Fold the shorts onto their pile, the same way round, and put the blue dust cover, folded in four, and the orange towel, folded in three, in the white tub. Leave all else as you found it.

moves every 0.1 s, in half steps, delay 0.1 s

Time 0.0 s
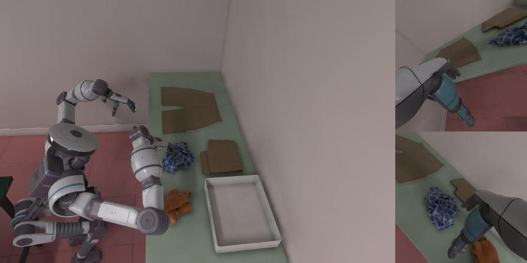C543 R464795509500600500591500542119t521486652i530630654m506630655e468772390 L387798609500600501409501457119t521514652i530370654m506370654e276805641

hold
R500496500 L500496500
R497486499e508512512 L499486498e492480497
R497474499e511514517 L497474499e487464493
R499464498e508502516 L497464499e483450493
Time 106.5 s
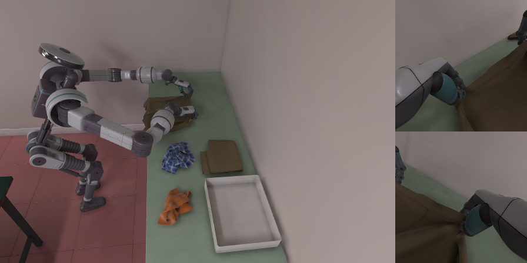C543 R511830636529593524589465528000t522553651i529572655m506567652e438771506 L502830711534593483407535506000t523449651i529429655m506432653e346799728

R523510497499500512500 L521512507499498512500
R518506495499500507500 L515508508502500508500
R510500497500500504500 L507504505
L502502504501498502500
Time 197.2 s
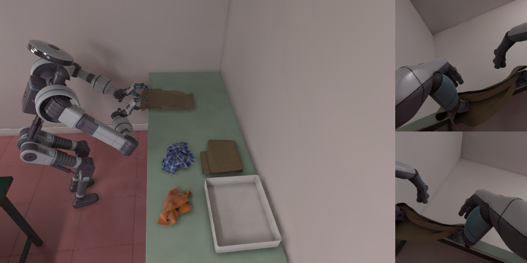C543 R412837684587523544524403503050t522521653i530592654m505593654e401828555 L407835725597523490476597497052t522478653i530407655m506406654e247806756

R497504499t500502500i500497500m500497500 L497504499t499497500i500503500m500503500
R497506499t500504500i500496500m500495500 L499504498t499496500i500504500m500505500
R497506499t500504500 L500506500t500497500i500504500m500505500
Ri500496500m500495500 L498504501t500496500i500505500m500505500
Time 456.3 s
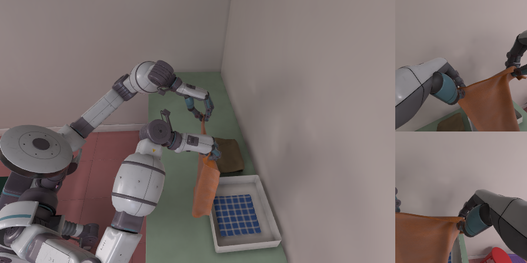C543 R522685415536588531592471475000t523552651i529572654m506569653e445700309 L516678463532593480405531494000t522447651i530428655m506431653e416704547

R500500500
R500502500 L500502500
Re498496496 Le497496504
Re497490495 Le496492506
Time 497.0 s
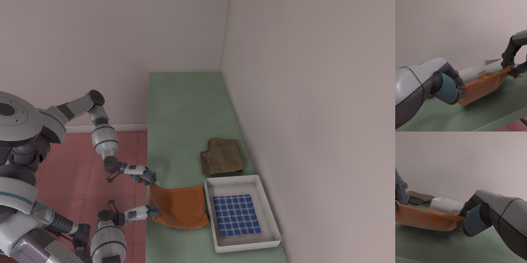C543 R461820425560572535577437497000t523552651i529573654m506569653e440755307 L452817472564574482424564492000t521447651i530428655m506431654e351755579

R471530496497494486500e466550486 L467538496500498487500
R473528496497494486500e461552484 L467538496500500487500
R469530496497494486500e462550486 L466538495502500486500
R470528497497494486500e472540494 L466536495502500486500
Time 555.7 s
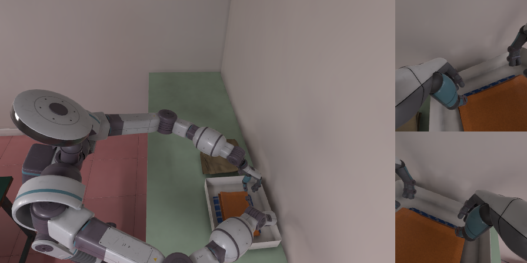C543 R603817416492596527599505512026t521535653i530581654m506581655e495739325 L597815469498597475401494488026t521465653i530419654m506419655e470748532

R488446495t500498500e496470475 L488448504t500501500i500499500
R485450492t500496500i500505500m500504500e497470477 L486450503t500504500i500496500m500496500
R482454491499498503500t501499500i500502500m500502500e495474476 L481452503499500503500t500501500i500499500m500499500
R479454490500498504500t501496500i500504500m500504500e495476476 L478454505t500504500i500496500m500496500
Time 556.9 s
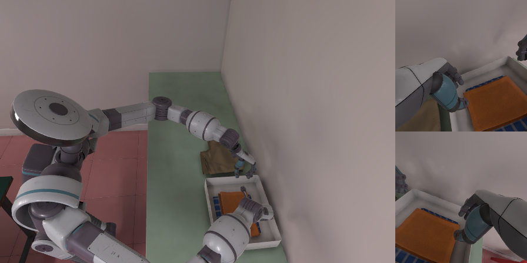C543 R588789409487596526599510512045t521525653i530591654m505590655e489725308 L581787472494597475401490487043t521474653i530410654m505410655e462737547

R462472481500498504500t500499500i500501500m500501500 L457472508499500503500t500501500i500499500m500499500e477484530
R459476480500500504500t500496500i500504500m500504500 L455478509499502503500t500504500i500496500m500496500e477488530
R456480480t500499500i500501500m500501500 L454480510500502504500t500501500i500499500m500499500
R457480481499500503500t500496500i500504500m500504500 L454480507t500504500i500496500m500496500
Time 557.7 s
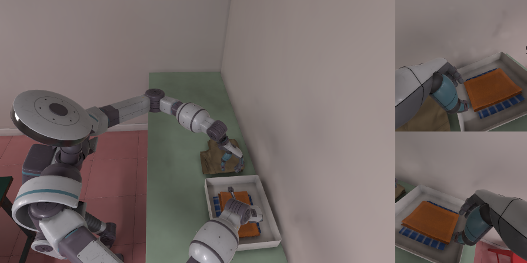C543 R571780401484595526598513512057t521520653i530597654m505597655e481721294 L563779475491596475402487487056t521480653i530404655m505403655e452732559

Rt501490500i500509500m501509500 Lt500510500i500490500m500490500
hold
R500500500t500497500i500503500 L500500500
R497500499t499500500i500500501 L497498499i499500500m501500500
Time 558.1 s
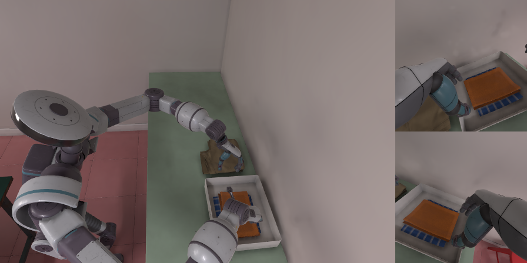C543 R570780401483595525598514512078t522509653i530607654m506607655e480720293 L562778476490596474402487488079t521491653i530392655m505392655e451732560

R488498495502500499500t500498500i500502500m500502500 L487498500t500502500i500499500m500499500
R476496492501500497500t500499500i500501500 L476496501499500498500i500499500m500499500
R462492488500500496500t500496500i500504500m500504500 L461492502500500496500t500504500i500496500m500496500
R451488487501500493500t500498500i500502500m500502500 L448488504502500495500t501502500i500498500m500498500e463492530
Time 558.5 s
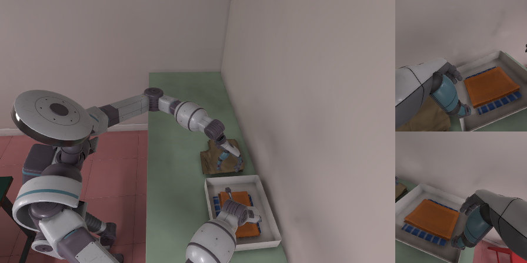C543 R567780400484595526598513512082t521507653i530609655m506609655e479720291 L559778476491596474402487488082t521493653i530391655m506391655e449732562

R442488482501500493500t500495500i500504500m500504500 L439488504501500493500t501504500i500496500m500496500e457490535
R436488479501500493500t500498500i500502500m500502500 L434488502501500493500t500502500i500498500m500498500e453492535
R436490479502500495500t500495500i500505500m500505500 L430490504501500493500t500505500i500495500m500495500
R438484480501498493500t500498500i500502500m500502500 L432484503499502494500t500502500i500498500m500498500
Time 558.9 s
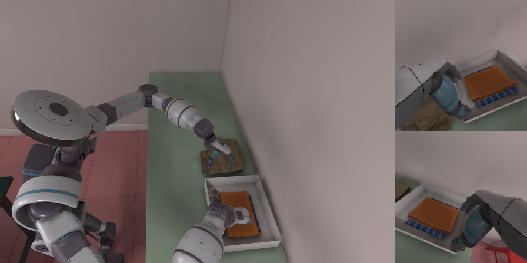C543 R555777396490596526599507512090t521503653i530613655m506613655e471719282 L547776477496597475401493487090t521497653i530387655m506387655e440731569

R436490479501498493500t500495500i500504500m500504500 L432490503500502496500t500504500i500496500m500496500
R434490480502500495500t500498500i500502500m500502500 L432488503502500495500t500502500i500498500m500498500
R436488479502500495500t500495500i500505500m500505500e451490460 L432486503501500493500t500505500i500495500m500495500
R436488479501500493500t500498500i500502500m500503500 L432488503501500493500t500502500i500498500m500498500
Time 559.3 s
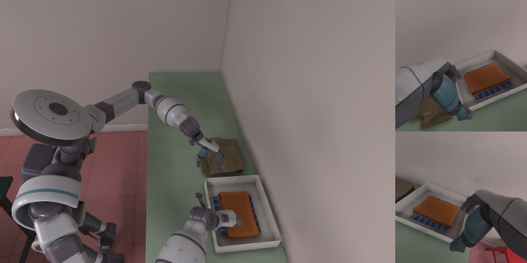C543 R542774392495596527599501512098t521498653i530617655m506617655e460719273 L532772477502597476401499487098t521501653i530383655m506383655e429730576

R436486479501500493500t500496500i500504500m500505500 L433488505500500496500t500504500i500496500m500495500e451486527
R436490480502498495500m500502500 L433490505500500496500t500502500i500498500m500498500e452486524
R442490482502498495500t500495500i500505500m500505500 L438488502502502495500t500505500i500495500m500495500e452488524
R449490483500500496500t500498500i500502500m500502500 L445490503502502495500t500502500i500498500m500498500
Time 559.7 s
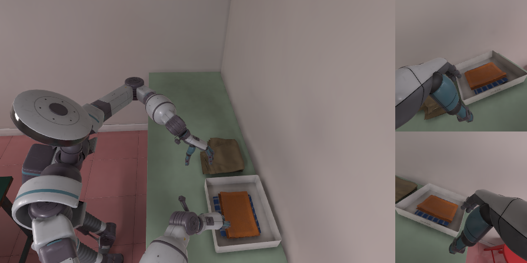C543 R528772387501596528599495513108t521494653i530622655m506622655e449718265 L518770478507597476401504487107t521506653i530378655m505378655e418728581

R460492487500500496500t501496499i500503499m500505499 L459494503501500497500t500504500i500496500m500495500
R471494492t501495499i500505499m500506500 L471496501499500498500t500505499i500495499m500494500
R487498496m500505500 L487498500
L496500500500500500500
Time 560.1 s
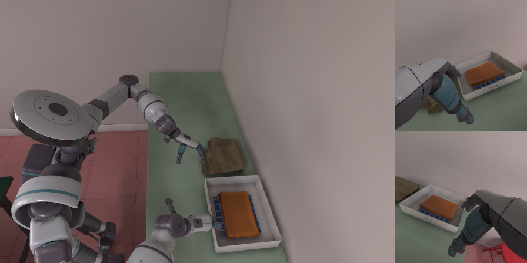C543 R519770384505596529599491512119t522488652i530627654m506628655e441717260 L508768479511597477401508488118t521510653i530372654m505373655e410727584

hold
R502500499
hold
hold
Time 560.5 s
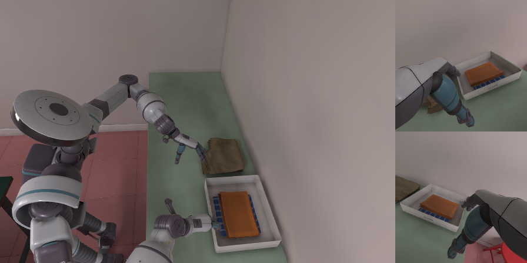C543 R519770384504596529599492513119t522486652i530630653m506630655e440717260 L508768479511597477401508488119t521513652i530370654m505370655e410727585

hold
hold
hold
hold
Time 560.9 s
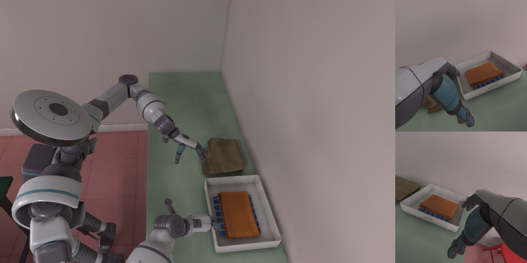C543 R518770384504596529599492513119t522486652i530630653m506630655e440717260 L508768479511597477401508488119t521513652i530370654m505370655e410727585

hold
hold
hold
hold
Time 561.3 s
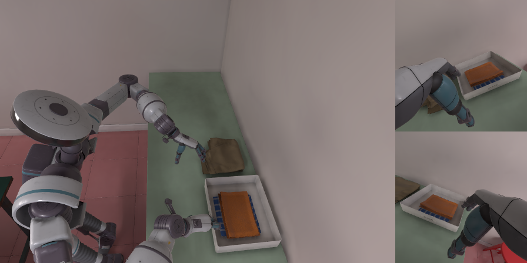C543 R518770384504596529599492513119t522486652i530630653m506630655e440717260 L508768479511597477401508488119t521513652i530370654m505370655e410727585

hold
hold
hold
hold
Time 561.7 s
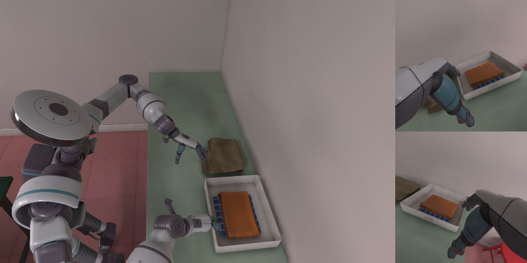C543 R518770384504596529599492513119t522486652i530630653m506630655e440717260 L508768479511597477401508488119t521513652i530370654m505370655e410727585

done
